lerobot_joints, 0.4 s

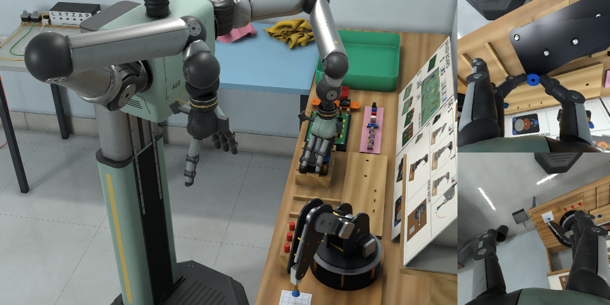R joints 159 51 -131 125 -83 40 61, 399 -295 456, 1 0 -100, 0 100 0, 126, tips 0 -75 145, 23 74 147, 0 74 147, -23 74 147. L joints 82 65 -107 117 -68 -12 45, 409 315 98, 1 -4 -100, 9 99 -4, 19, tips 0 19 144, 23 -84 143, 0 -18 146, -23 -77 145. Torso joints 798. Camera 1134 -1301 1353, -46 68 -57, 84 54 -4
{"right_j1.pos": 158.6, "right_j2.pos": 51.2, "right_j3.pos": -131.3, "right_j4.pos": 125.0, "right_j5.pos": -83.5, "right_j6.pos": 40.1, "right_j7.pos": 61.0, "right_grip.pos": 100, "right_thumb_x.pos": 0.0, "right_thumb_y.pos": -75.3, "right_thumb_z.pos": 145.1, "right_index_x.pos": 23.0, "right_index_y.pos": 73.7, "right_index_z.pos": 146.7, "right_middle_x.pos": 0.0, "right_middle_y.pos": 73.7, "right_middle_z.pos": 146.7, "right_ring_x.pos": -23.0, "right_ring_y.pos": 73.6, "right_ring_z.pos": 146.7, "left_j1.pos": 82.3, "left_j2.pos": 64.6, "left_j3.pos": -106.8, "left_j4.pos": 117.0, "left_j5.pos": -67.9, "left_j6.pos": -12.4, "left_j7.pos": 44.8, "left_grip.pos": 15, "left_thumb_x.pos": 0.0, "left_thumb_y.pos": 18.5, "left_thumb_z.pos": 144.2, "left_index_x.pos": 23.0, "left_index_y.pos": -84.2, "left_index_z.pos": 143.0, "left_middle_x.pos": 0.0, "left_middle_y.pos": -18.0, "left_middle_z.pos": 145.7, "left_ring_x.pos": -23.0, "left_ring_y.pos": -77.4, "left_ring_z.pos": 145.2, "t1.pos": 798.1}

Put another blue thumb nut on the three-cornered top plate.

{"right_j1.pos": 158.5, "right_j2.pos": 51.2, "right_j3.pos": -131.3, "right_j4.pos": 125.0, "right_j5.pos": -83.4, "right_j6.pos": 40.1, "right_j7.pos": 61.0, "right_grip.pos": 100, "right_thumb_x.pos": 0.0, "right_thumb_y.pos": -75.3, "right_thumb_z.pos": 145.1, "right_index_x.pos": 23.0, "right_index_y.pos": 73.6, "right_index_z.pos": 146.8, "right_middle_x.pos": 0.0, "right_middle_y.pos": 73.6, "right_middle_z.pos": 146.8, "right_ring_x.pos": -23.0, "right_ring_y.pos": 73.6, "right_ring_z.pos": 146.8, "left_j1.pos": 85.1, "left_j2.pos": 62.8, "left_j3.pos": -110.3, "left_j4.pos": 115.7, "left_j5.pos": -67.6, "left_j6.pos": -10.9, "left_j7.pos": -5.3, "left_grip.pos": 3, "left_thumb_x.pos": 0.0, "left_thumb_y.pos": 5.5, "left_thumb_z.pos": 138.5, "left_index_x.pos": 23.0, "left_index_y.pos": -88.6, "left_index_z.pos": 140.0, "left_middle_x.pos": 0.0, "left_middle_y.pos": 4.0, "left_middle_z.pos": 136.6, "left_ring_x.pos": -23.0, "left_ring_y.pos": -77.4, "left_ring_z.pos": 145.1, "t1.pos": 798.3}
